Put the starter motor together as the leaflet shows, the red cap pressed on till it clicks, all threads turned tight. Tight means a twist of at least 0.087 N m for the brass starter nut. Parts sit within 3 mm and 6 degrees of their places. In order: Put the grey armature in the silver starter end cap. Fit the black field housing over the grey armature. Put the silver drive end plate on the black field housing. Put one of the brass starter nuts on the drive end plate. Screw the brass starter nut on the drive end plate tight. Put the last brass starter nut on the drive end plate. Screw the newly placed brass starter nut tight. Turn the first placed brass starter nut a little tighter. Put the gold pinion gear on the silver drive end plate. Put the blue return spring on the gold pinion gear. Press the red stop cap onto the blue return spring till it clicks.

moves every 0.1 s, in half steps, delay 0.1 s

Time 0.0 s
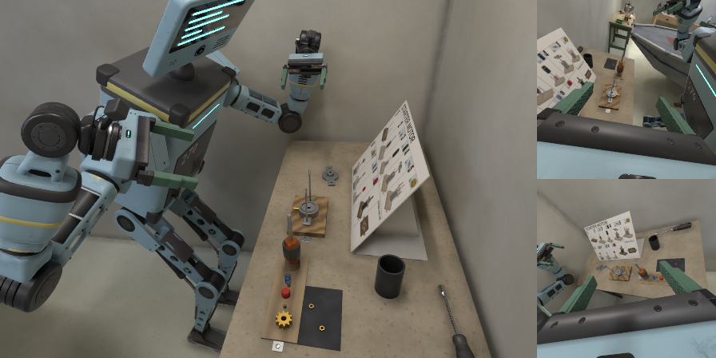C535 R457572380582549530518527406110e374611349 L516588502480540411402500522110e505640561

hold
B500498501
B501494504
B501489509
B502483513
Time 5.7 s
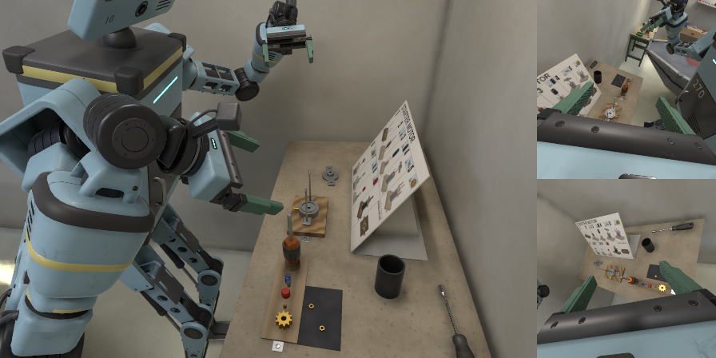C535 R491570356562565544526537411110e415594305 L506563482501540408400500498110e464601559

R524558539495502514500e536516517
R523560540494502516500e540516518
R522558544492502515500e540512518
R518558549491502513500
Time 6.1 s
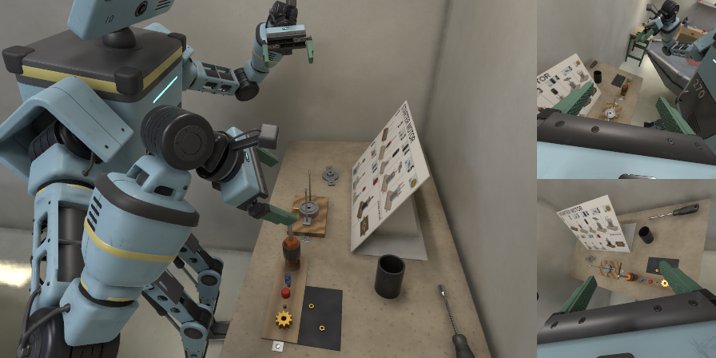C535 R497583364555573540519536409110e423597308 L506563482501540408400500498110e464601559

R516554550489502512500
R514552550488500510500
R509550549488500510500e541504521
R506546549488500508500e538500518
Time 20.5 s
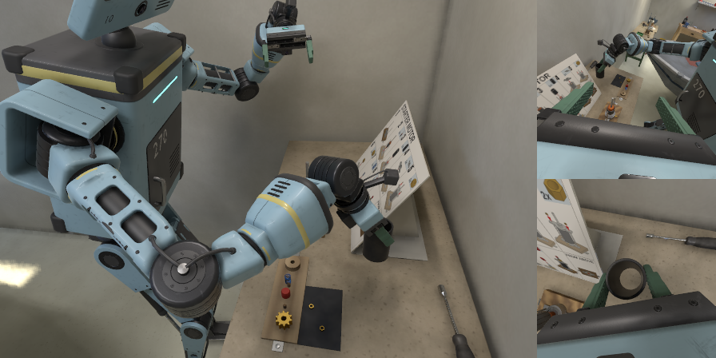C535 R547629386552584516528501404058e459595330 L506563482501540408400500498110e464601559

R447434573501470499500e510480498
R447438579500470500500
R450442584500470500500
R452448589501470499500
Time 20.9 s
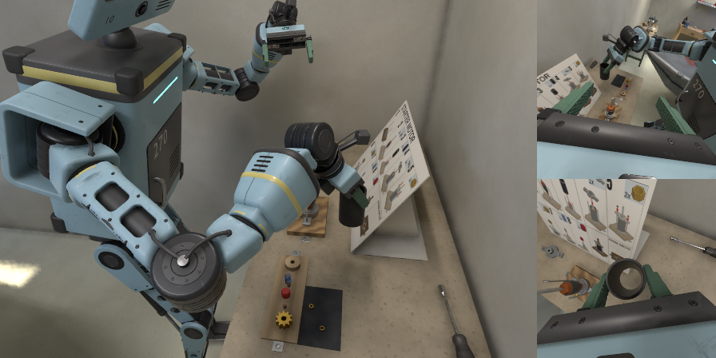C535 R535616402548584527549500413058e461591330 L506563482501540408400500498110e464601559

R455454591501472499500
R456456593500474500500
R456460595500474500500
R456462595501474499500
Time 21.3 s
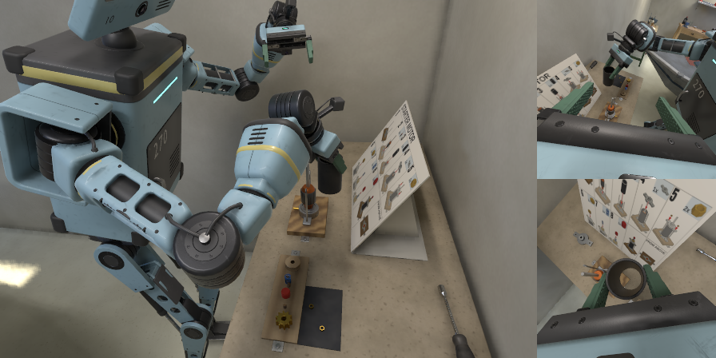C535 R525606422541584536566500425058e468588337 L506563482501540408400500498110e464601559

R457466594500472500500
R460474591500472500500
R469510569500480500500
R479548543500488500500
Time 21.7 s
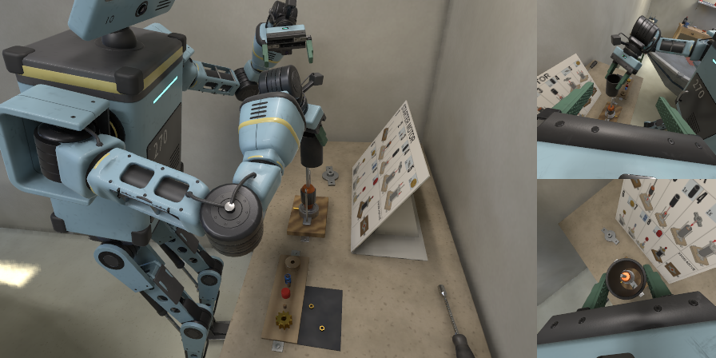C535 R516601442533584544580500440058e475585350 L506563482501540408400500498110e464601559

R491572519
R497578503
R499574499
R499562499
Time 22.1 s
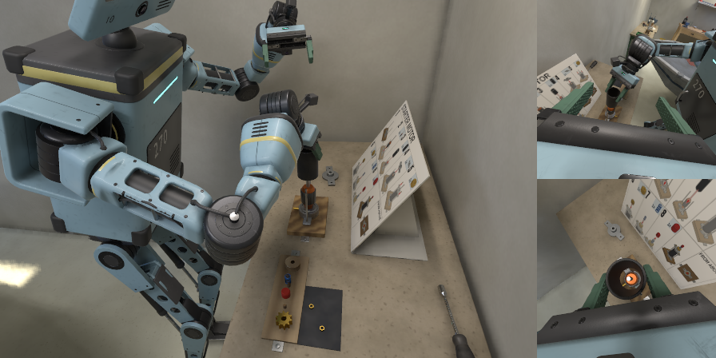C535 R515617446532584545582500443058e474593353 L506563482501540408400500498110e464601559

R499532499
R499508499
hold
hold
R500502500
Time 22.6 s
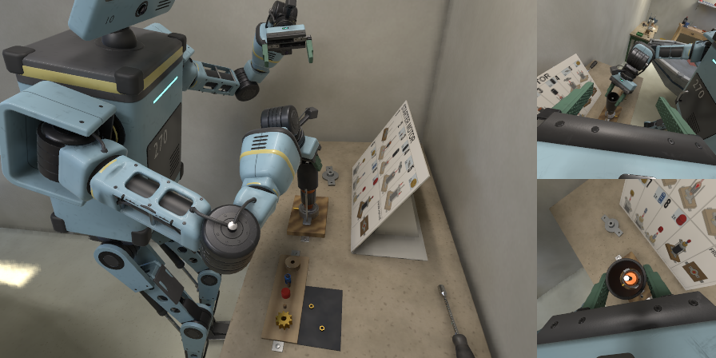C535 R514624446532584545582500443058e472598352 L506563482502540408400500498110e464601559

R500510500503500500500
R499530499
R500550497
R500560500
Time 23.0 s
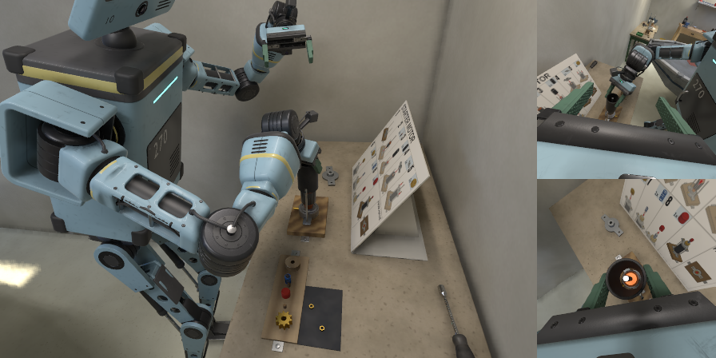C535 R514627446532583546582500443058e470600351 L506563482501540408400500498110e464601559

R499560499
R499552499
R499540499
R497528500
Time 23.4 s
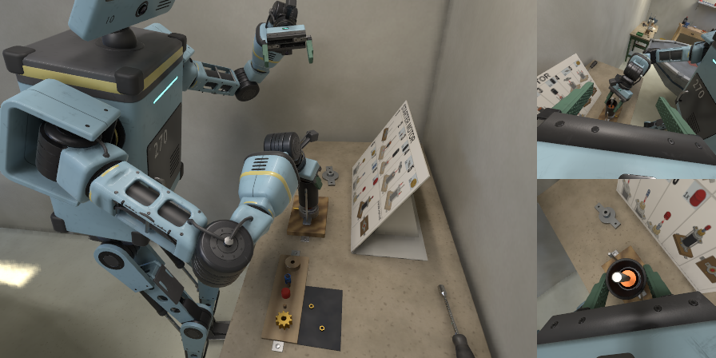C535 R515640446532583546582500442058e467606351 L506563482501540408400500498110e464601559

R499518499
R500506500
hold
hold
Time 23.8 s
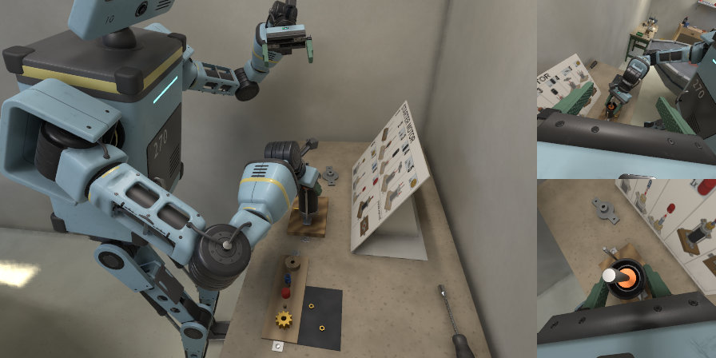C535 R515645446532583546582500442058e465608351 L506563482502540408400500498110e464601559

hold
R500502500499500499520
hold
R500500500
hold
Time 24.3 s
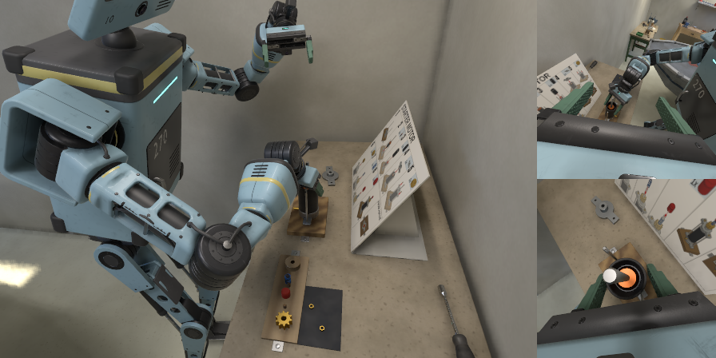C535 R514645446532583545582500442076e466608352 L506563482501540408400500498110e464601559

hold
hold
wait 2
R492472488
R483444474e503470470
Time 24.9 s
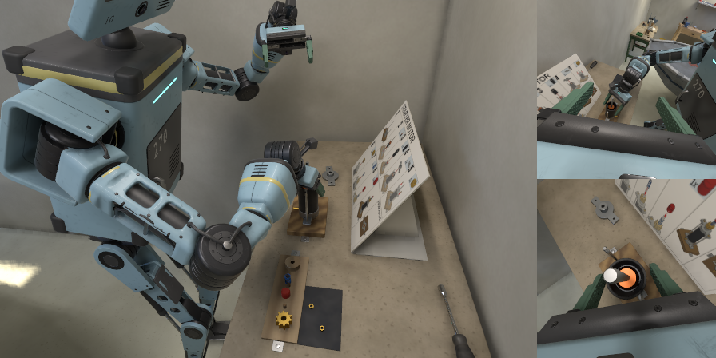C535 R514644446532583545582500443078e466608352 L506563482501540408400500498110e464601559

R479430464
R478436459497494500500
R485470440483474492500
R494506421468452484460
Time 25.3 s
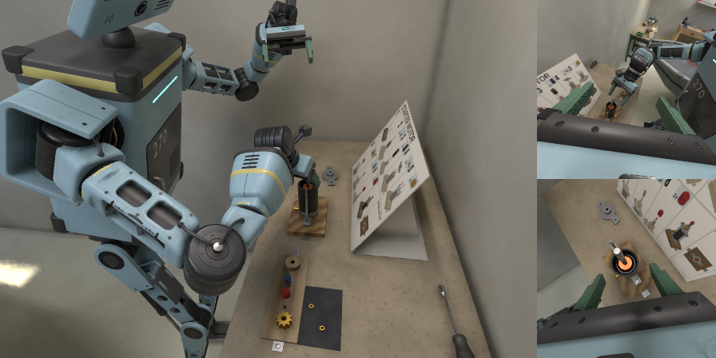C535 R510631435531585543586494450078e465599341 L506563482501540408400500498110e464601559

R496528410461440483460
R497536405461436483460
R497538405461434486468
R499540404461432489500
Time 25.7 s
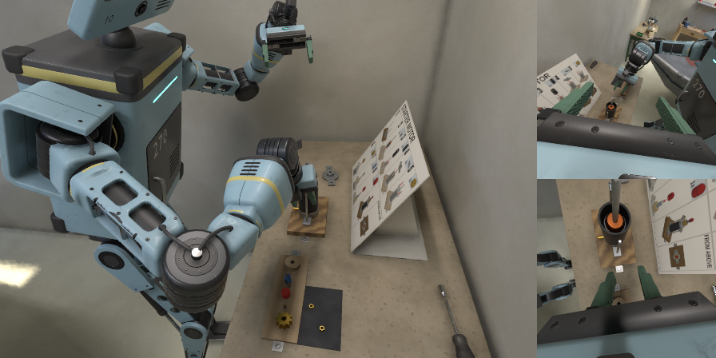C535 R509637417526591532597476492032e462593332 L506563482501540408400500498110e464601559

R497540405466430493500
R497538405467430497500
R497538405469428499500
R497538405472426501500
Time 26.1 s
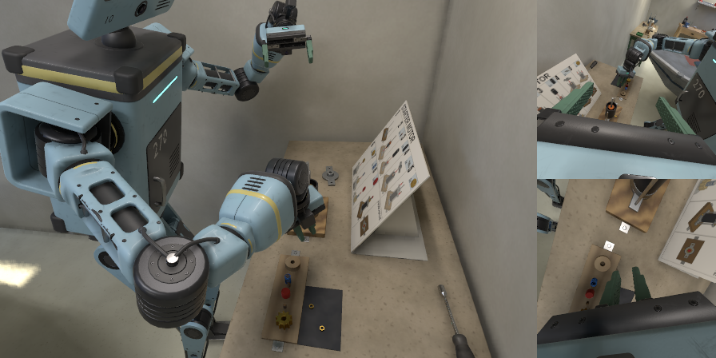C535 R508645396517597519585476548022e456588324 L506563482501540408400500498110e464601559

R497540402475430504500
R497542402478434507500
R496544410481432509500
R495546422482432511500
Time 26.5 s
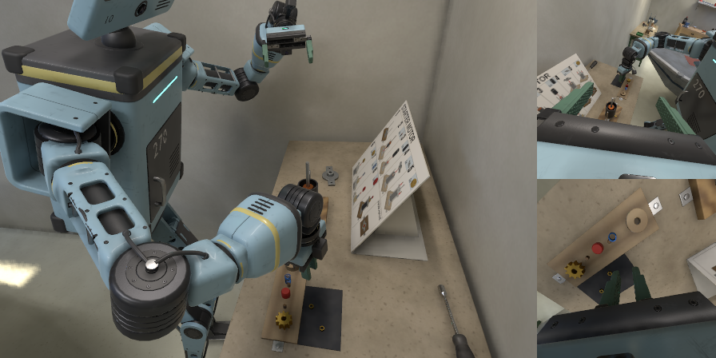C535 R508654375506600507549490587022e451585318 L506563482502540408400500498110e464601559

R499548450488452508500
R499548477493476505500
R500530494497490503500
R500510500
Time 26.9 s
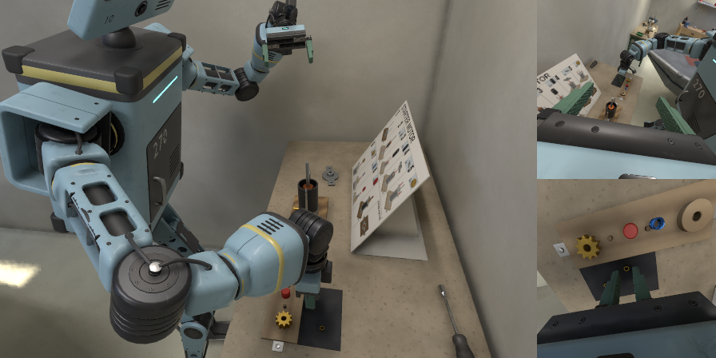C535 R507665366500600501521499598022e451586318 L506563482501540408400500498110e464601559

hold
hold
hold
L504504498501498501500
L513516498505494507500
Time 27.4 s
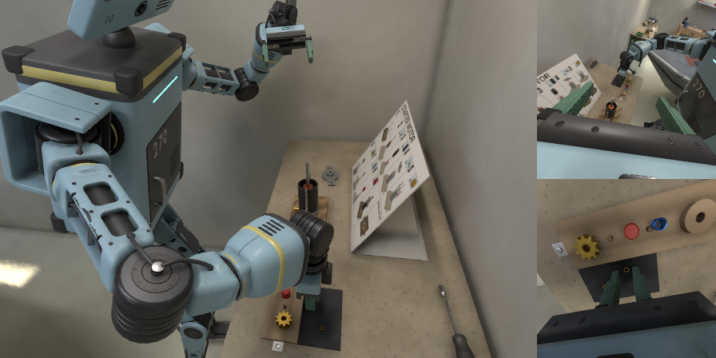C535 R507665366500600501520499598022e451587319 L506563482502540408400500498110e464601559

L524532495508486512500
L536548493509480517500
L546566491514474521500e496512496
L555582493518466525500e497514494
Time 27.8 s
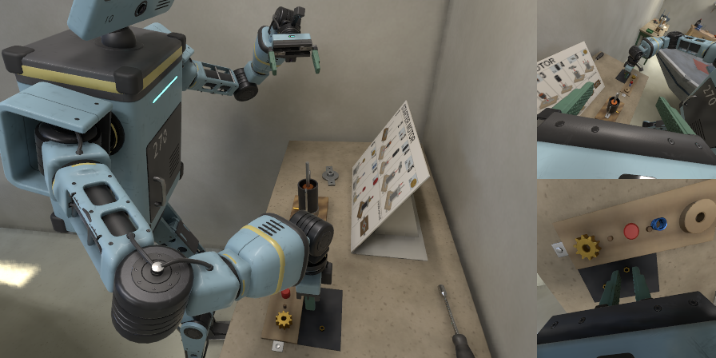C535 R507665366500600501521499598022e451587319 L514574481509548413402488483110e463602559

L558596496520462526500
L559612500522458526500
L557620506525454526500
L552626515525452523500
